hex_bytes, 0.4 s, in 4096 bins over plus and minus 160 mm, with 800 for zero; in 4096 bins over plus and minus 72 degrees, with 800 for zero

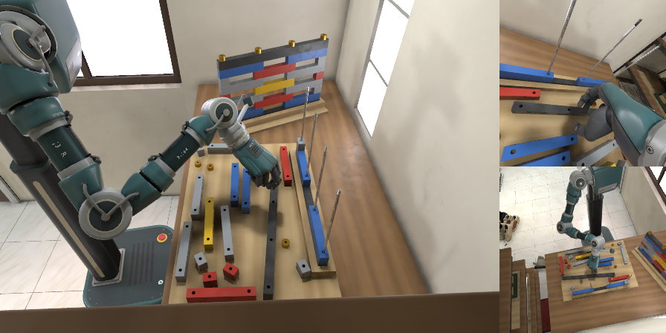R 21 617 586, 2 100 7, 86 2 -51, 33, tips 15 23 124, 24 71 126, 7 71 125, -10 40 66, -21 39 60. Base. Camera 743, -1 70 72, 100 2 0

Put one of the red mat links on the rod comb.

41F8F180B7E67EB9D5A87800800800800800800800800800800800800800800800800800800
